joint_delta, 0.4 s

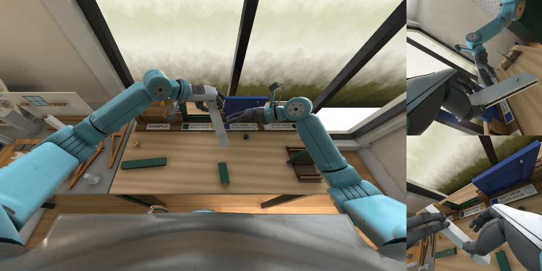R joints 25 32 -20 106 71 -74 83, 457 -103 222, -18 95 -27, 70 -7 -71, 34, tips 15 23 125, 24 71 126, 6 71 125. L joints 56 25 -56 100 69 -49 -28, 492 -37 261, 30 -32 -90, -11 92 -37, 30, tips 15 -24 124, 24 -69 126, 6 -68 125. Torso joints 387. Base. Head 0 56. Camera 114 0 631, 56 0 -83, 0 -100 0

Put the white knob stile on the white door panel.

R504478473514464500536500t500500500i500500500m500500500 L500500500500501500500485t505461483i497524491m500518493 B500500500
